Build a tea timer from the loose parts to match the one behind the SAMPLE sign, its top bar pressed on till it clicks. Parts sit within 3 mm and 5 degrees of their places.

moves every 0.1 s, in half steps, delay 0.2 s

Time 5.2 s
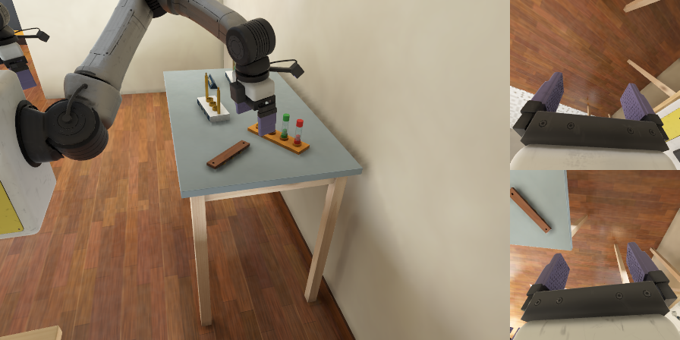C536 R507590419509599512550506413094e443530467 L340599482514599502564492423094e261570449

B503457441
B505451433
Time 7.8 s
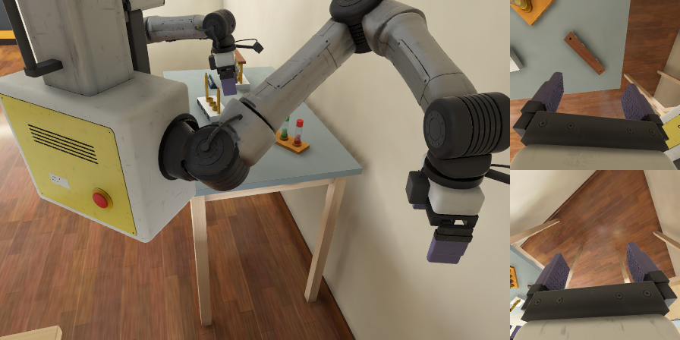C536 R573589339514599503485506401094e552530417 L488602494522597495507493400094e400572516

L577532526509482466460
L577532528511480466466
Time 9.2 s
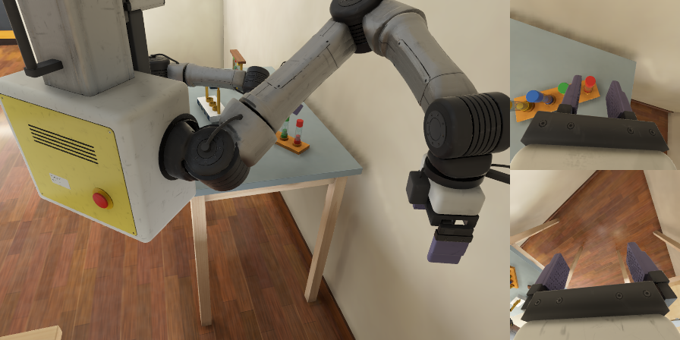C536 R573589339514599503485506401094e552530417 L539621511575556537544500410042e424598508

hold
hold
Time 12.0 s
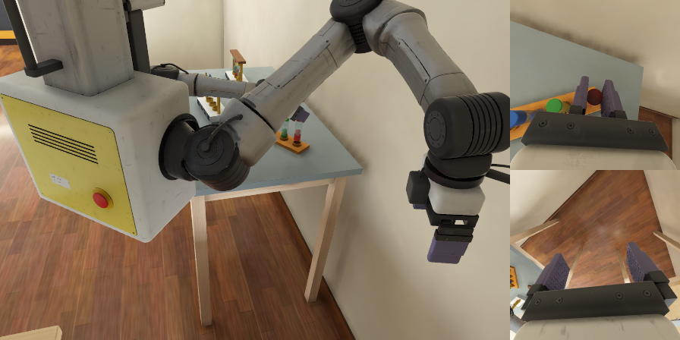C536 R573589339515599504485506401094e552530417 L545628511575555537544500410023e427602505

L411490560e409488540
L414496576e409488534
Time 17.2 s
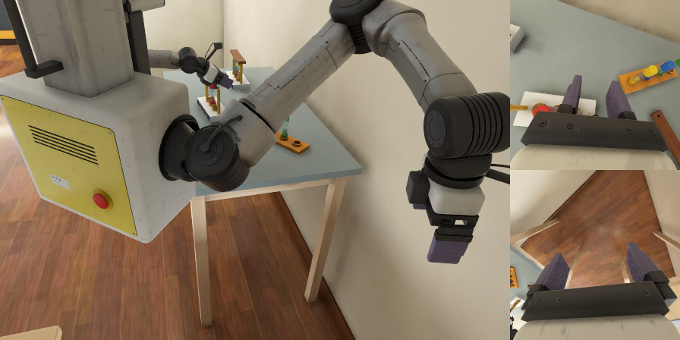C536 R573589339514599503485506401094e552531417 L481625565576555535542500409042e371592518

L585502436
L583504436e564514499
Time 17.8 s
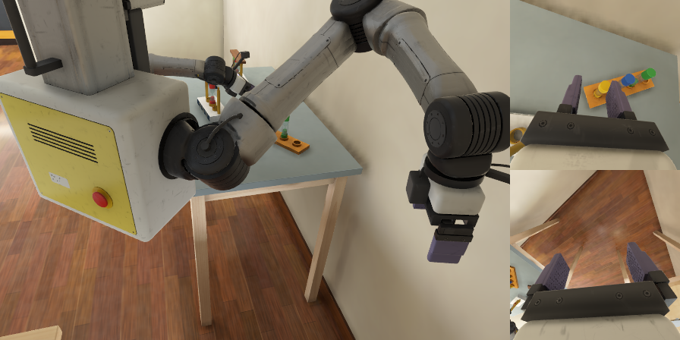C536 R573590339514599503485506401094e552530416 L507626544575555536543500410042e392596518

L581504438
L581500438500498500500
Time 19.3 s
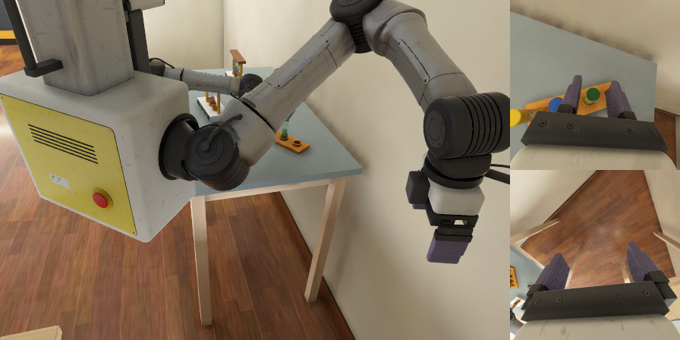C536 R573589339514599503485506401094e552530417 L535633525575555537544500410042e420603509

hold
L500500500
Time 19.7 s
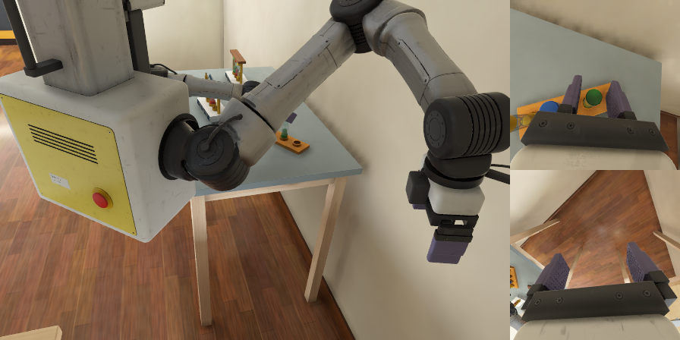C536 R573589339514599503485506401094e552530417 L536636526575554537544500410042e420605508

hold
hold
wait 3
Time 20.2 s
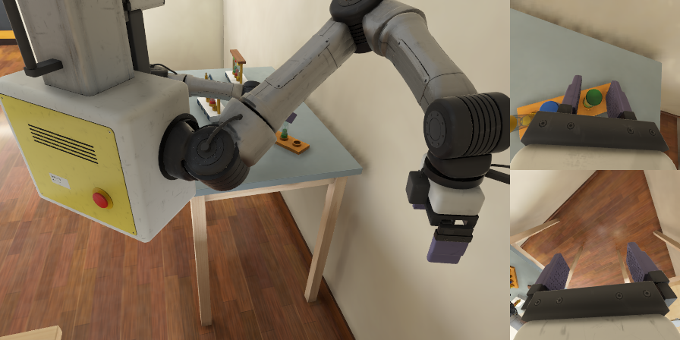C536 R573589339514599503485506401094e552530417 L536636526575554537544500410042e420605508

hold
hold
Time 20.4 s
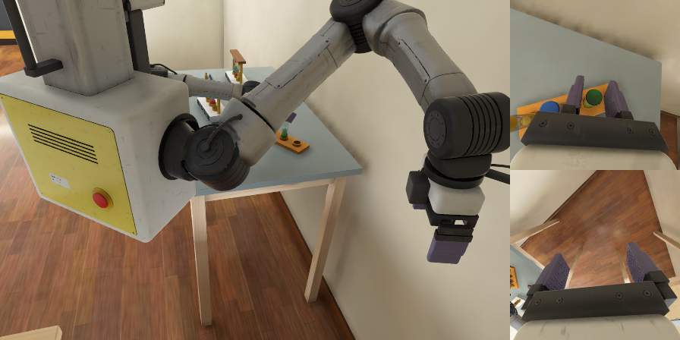C536 R573589339514599503485506401094e552530417 L536636526575554537544500410026e420605508

hold
L500488500
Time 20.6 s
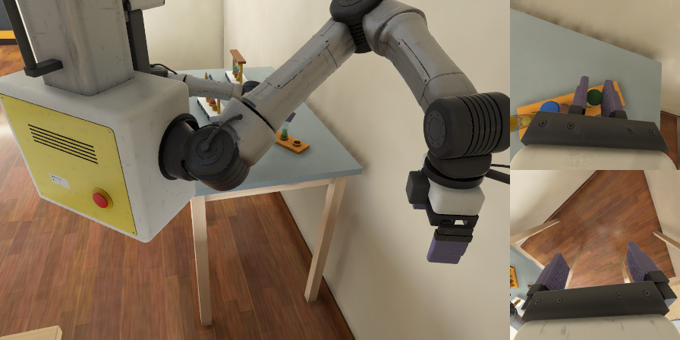C536 R573589339514599503485506401094e552530417 L536636526575554537544500410023e420605508

L500468502500500500490
L506452522
L515454558e516458498
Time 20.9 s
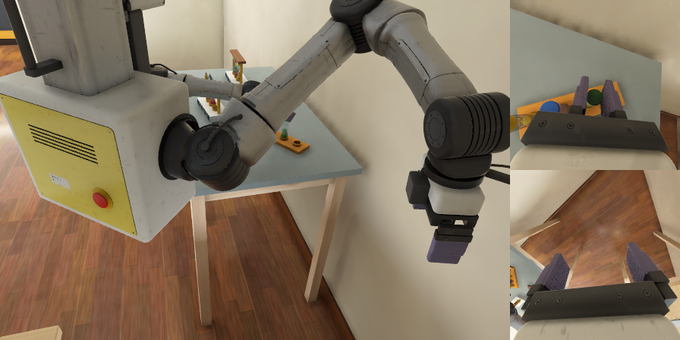C536 R573589339514599503485506401094e552530417 L536635526575554537544500410023e420603509

L506462584e516456500
L480472596500502500500e496468508
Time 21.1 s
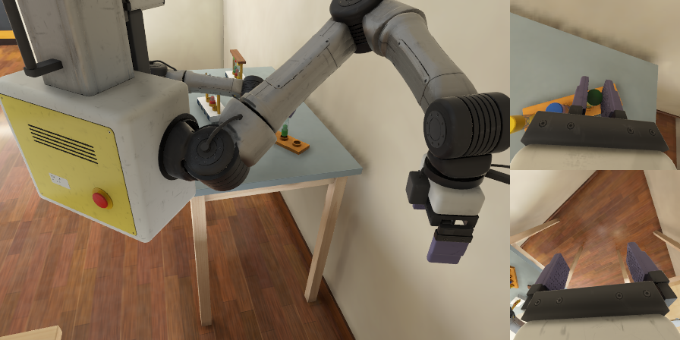C536 R573589339514599503485506401094e552530417 L537630529575555537544500410023e422599509

L450482591
L426488580
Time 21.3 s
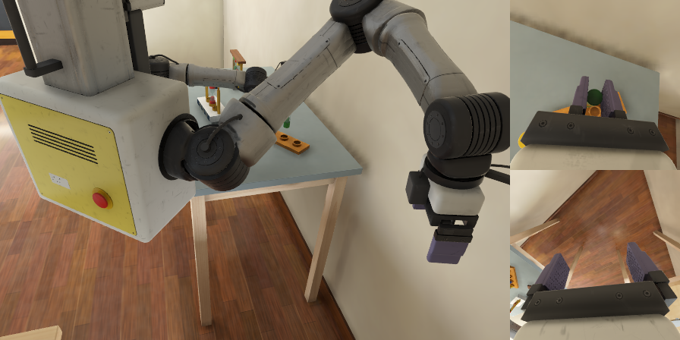C536 R573589339515599503485506401094e552531417 L538626538575555537544500410023e422595509

L416492570
L414492568
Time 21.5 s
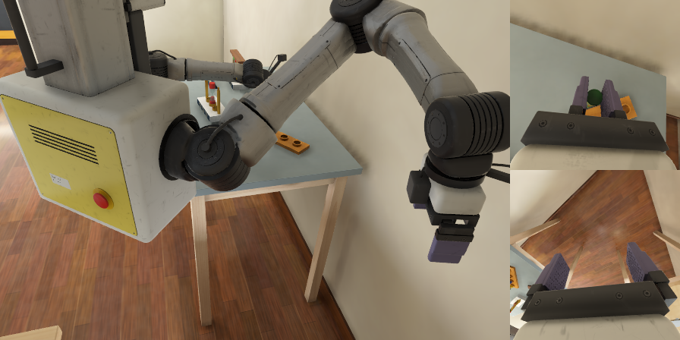C536 R573589339514599504485506401094e552530416 L532624548576555536543500410023e416594512

L416494568
L416494568500502500500
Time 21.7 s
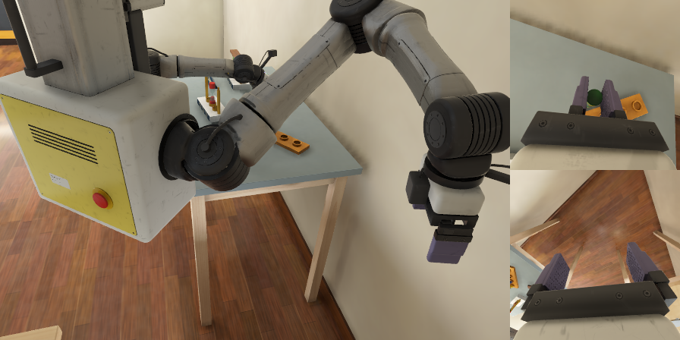C536 R573589339514599504485506401094e552530416 L523624555576555536544500410023e408594514

L417494566
L414494568
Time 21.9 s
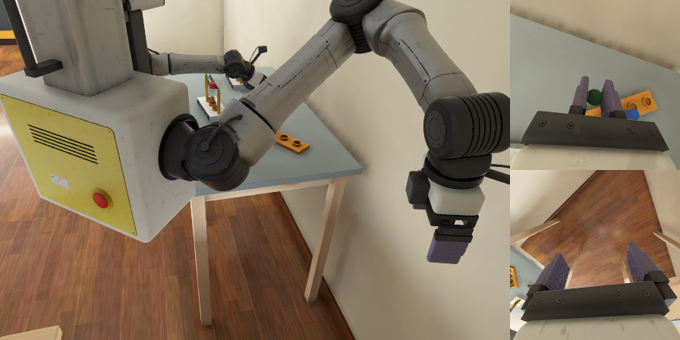C536 R573589339514599504485506401094e552530416 L516623561576555536544500410023e405594515

L414494568
L416492568
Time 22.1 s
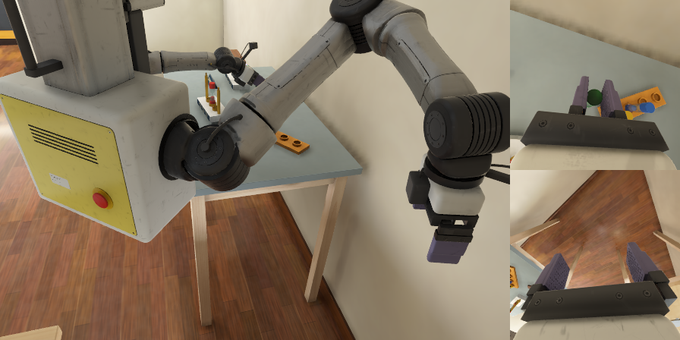C536 R573589339514599504485506401094e552530416 L505622570576555536543500410023e396595517

L416492568
L416494568500502500500
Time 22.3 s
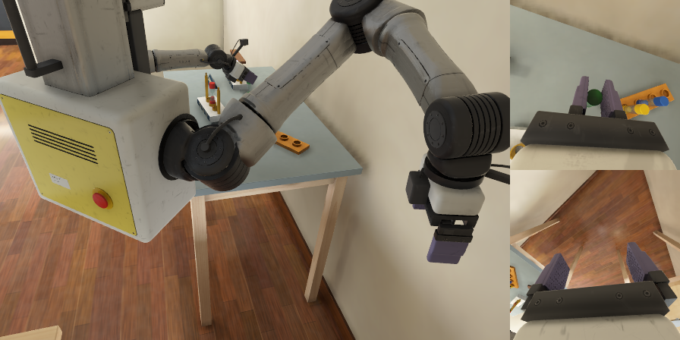C536 R573589339514599504485506401094e552530416 L499622575576555536543500410023e393595518

L413496564
L409496558
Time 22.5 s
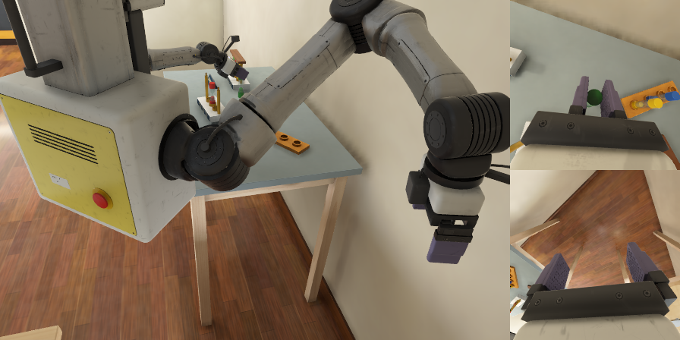C536 R573589339514599504485506401094e552530416 L488621585576555535543500410023e388597518

L403500538
L400508508
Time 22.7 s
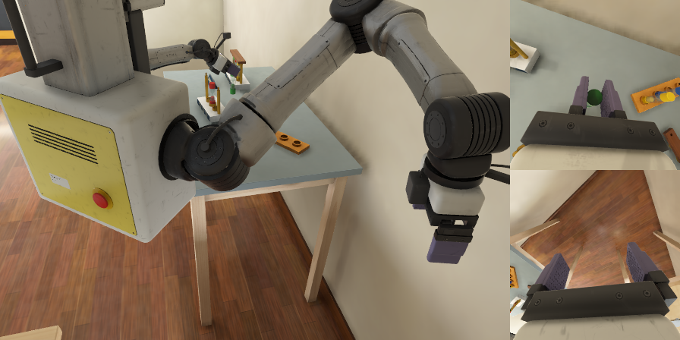C536 R573589339514599504485506401094e552530416 L481620590576555535542499409023e386598518

L414518488
L442526483
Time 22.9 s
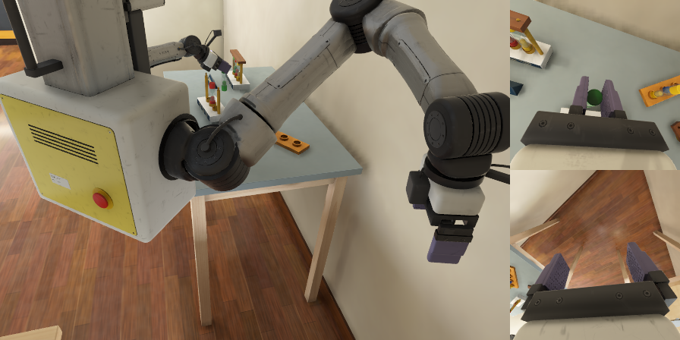C536 R573589339515599504485506401094e552530416 L469620595576555535542500409023e376599518

L474524487
L494512494500502500500
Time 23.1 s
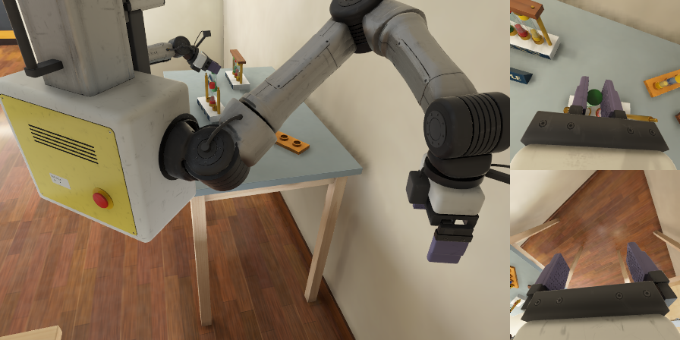C536 R573590339514599504485506401094e552530416 L460622593576555535542500409023e368601517

hold
hold
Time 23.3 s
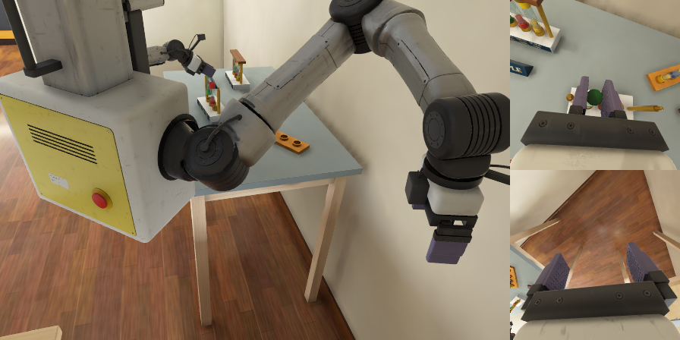C536 R573589339514599503485506401094e552530416 L458625592576555535542500409023e367602517

hold
hold
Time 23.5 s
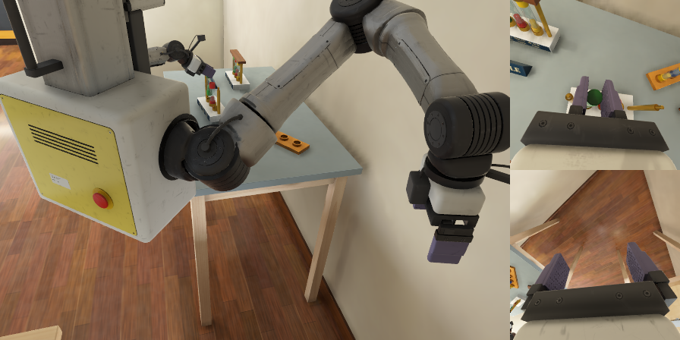C536 R573589339514599503485506401094e552530416 L458625592576555534541500409023e367602517

L500510502
L498520502
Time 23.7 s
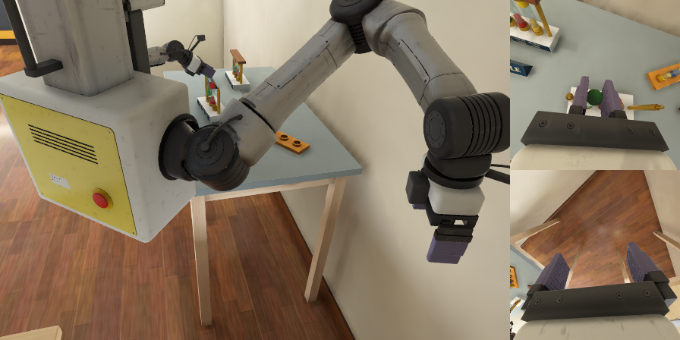C536 R573589339514599503485506401094e552530417 L458625592576555534541500409023e367602517

L498524502498500500500
L500520500
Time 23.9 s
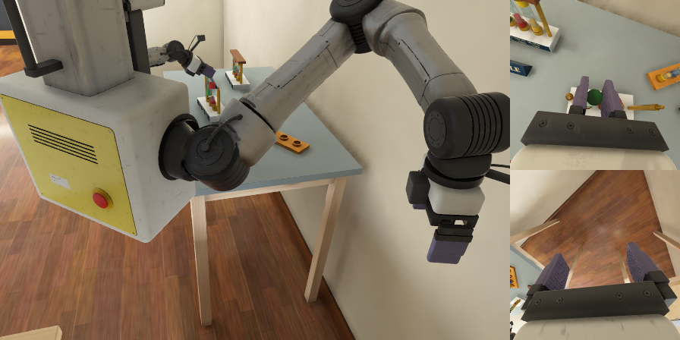C536 R573589339514599503485506401094e552530417 L458626593576555534541500409023e367603516

L502516500
L502516500
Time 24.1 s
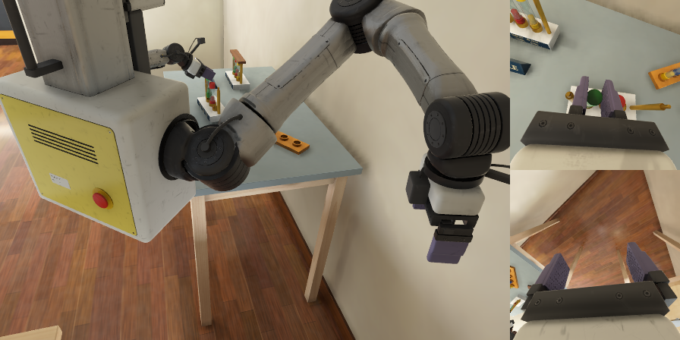C536 R573589339514599503485506401094e552530417 L457629593576555534541499409023e367604516

L500516500
L500514500
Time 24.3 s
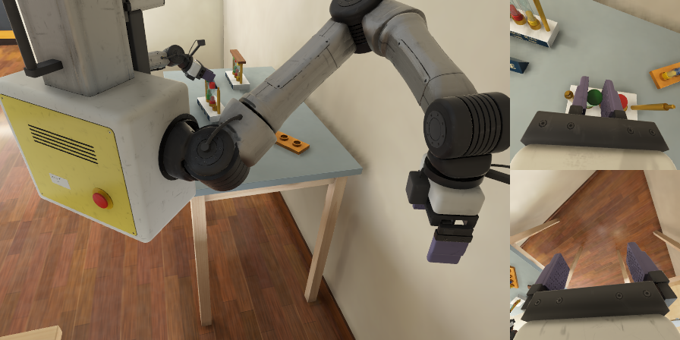C536 R573589339514599503485506401094e552530417 L458630593576555534541499409023e368605516

hold
L500502500
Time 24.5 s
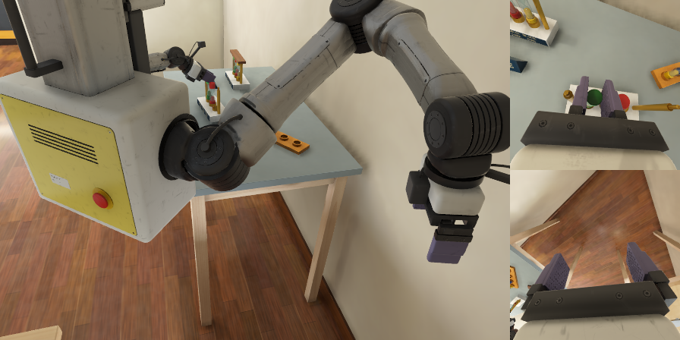C536 R573589339514599503485506401094e552530417 L458632593576555534541499409023e368606516

hold
hold
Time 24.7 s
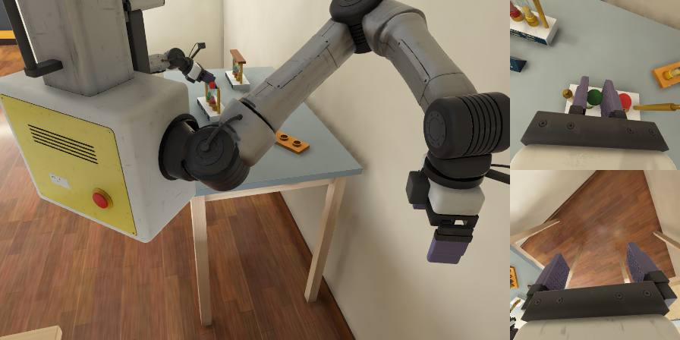C536 R573589339514599503485506401094e552530417 L458632593576555534541499409023e368606516

L500502500500500500510
L500502500500500500508
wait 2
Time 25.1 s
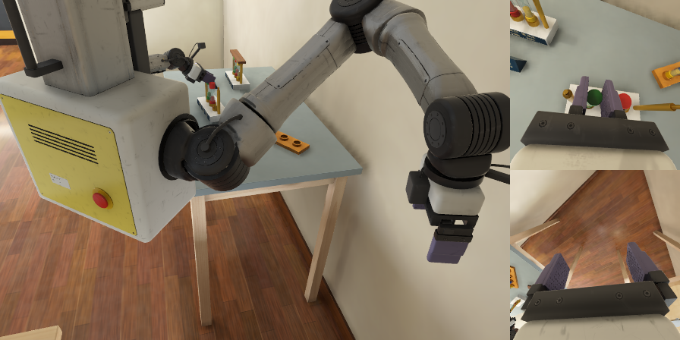C536 R573589339514599503485506401094e552530417 L458632593576555534541499409023e368606516

hold
hold
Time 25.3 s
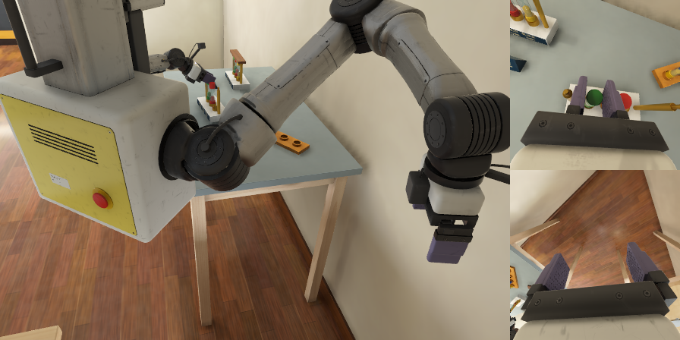C536 R573589339514599503485506401094e552530417 L458633593576555534541499409031e368606516

L498488498
L494466496
L506456482500500500511
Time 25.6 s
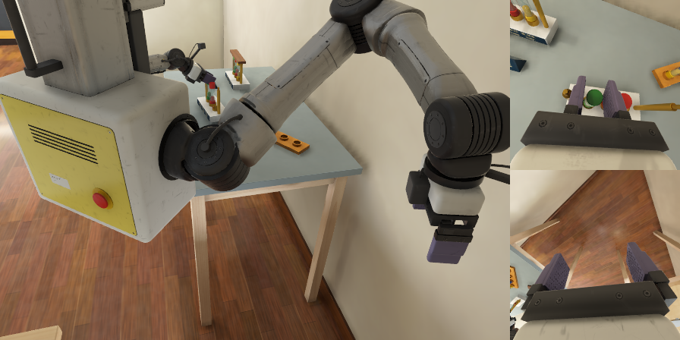C536 R573589339514599503485506401094e552530416 L458633593576555534541499409031e368606516

L533464461e490468504
L561480441500498500500
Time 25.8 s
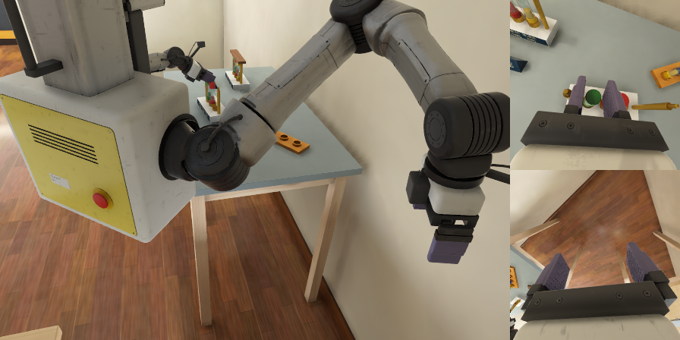C536 R573589339514599503485506401094e552530416 L457628592576555534541499409031e366603516

L578492432
L584502430
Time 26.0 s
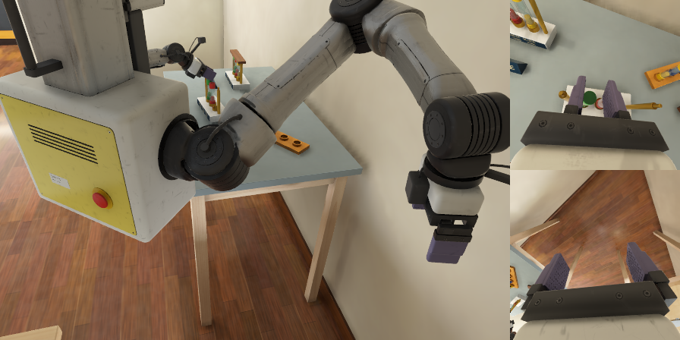C536 R573589339514599504485506401094e552530416 L461625587576555534542499409031e366599517

L582504430
L582504430500498500500
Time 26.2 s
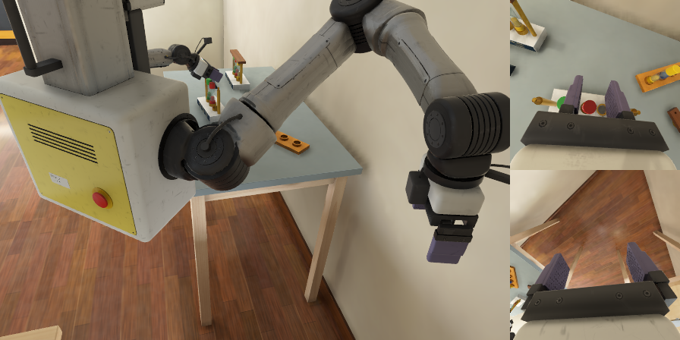C536 R573589339514599503485506401094e552530416 L470625579576555535542499409042e368598517

L582504430
L584502428
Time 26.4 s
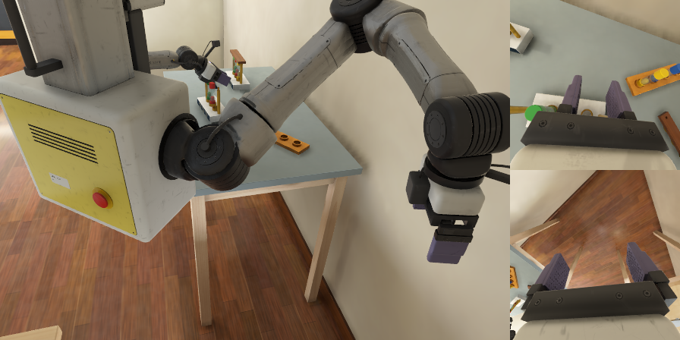C536 R573589339514599503485506401094e552530417 L478625572576555535542499409042e372597518

L584504428500498502500
L584504430
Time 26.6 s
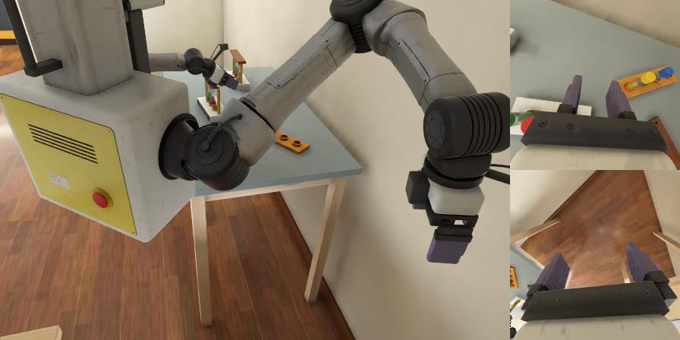C536 R573589339514599503485506401094e552530417 L487626564576555536543499410042e377598518

L584504430e564510497
L571504440e556510495
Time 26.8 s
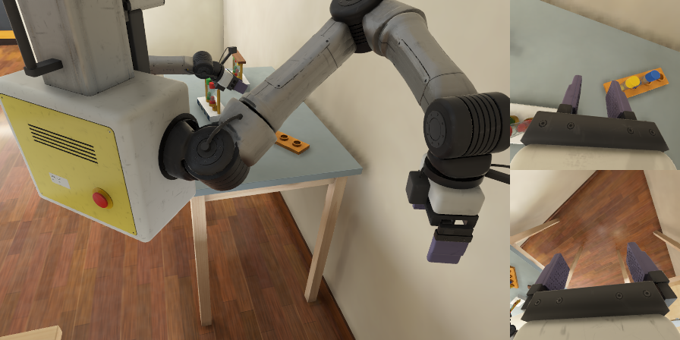C536 R573589339514599503485506401094e552530417 L496626556575555536544500410042e384599518

L555502453500498500500e546506495
L533502473
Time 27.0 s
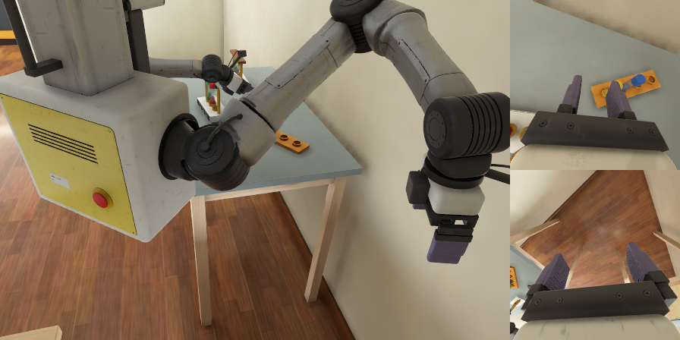C536 R573589339514599503485505401094e552530417 L504626549575555536544500410042e390600517

L514500486
hold
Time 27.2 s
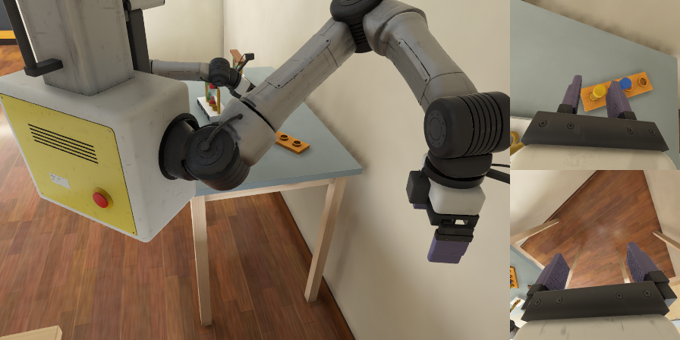C536 R573589339515599503485506401094e552530417 L508627546575555537545500410042e393600517

hold
hold
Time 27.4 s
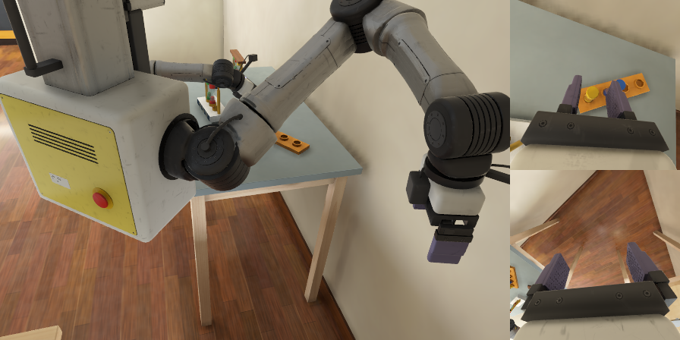C536 R573589339514599503485506401094e552530417 L510627544574555537545500411042e394601517

L508520504500502498500
L514540508
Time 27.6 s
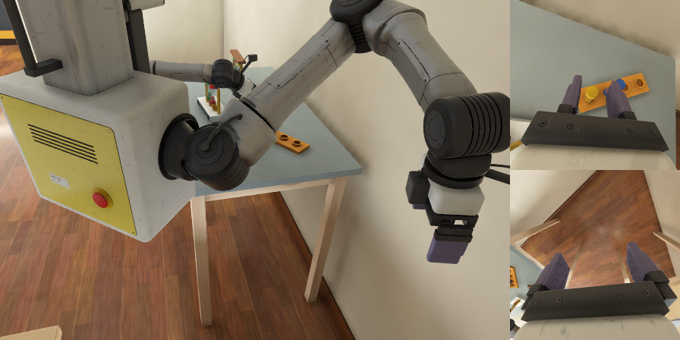C536 R573589339514599503485506401094e552530417 L510627544574555537545500411042e394601517

L516550508
L514542506
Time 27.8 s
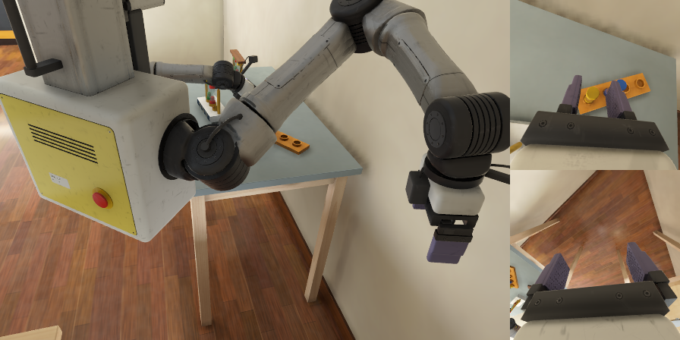C536 R573589339514599503485506401094e552530417 L511631545575555537544499410042e396603516

L508524504
L502510502
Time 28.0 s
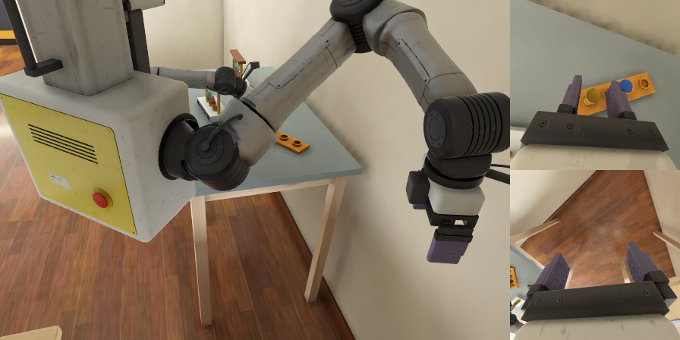C536 R573589339514599503485506401094e552530417 L513635545575555536544499410042e397606515

hold
L500500500500500500475
